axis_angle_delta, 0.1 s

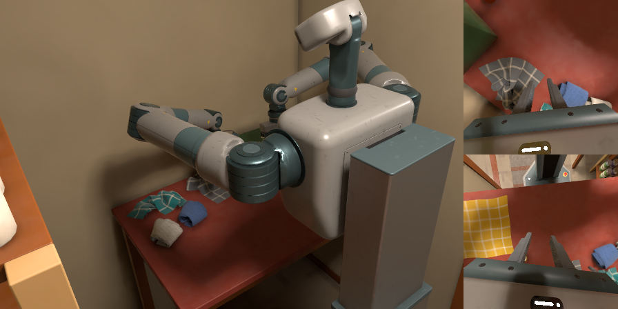R 450 -160 191, -17 5 -98, 27 96 0, 50. L 636 15 103, 0 0 -100, -80 60 0, 35. Base. Camera -520 660 980, 73 -46 -50, -56 -82 -7

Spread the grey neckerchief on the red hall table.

right position: 0.0 0.0 0.0
left position: 0.2 -0.3 -3.4; rotation: -0.01 -0.05 -1.00 3.5
base: 0.0 0.0 0.0
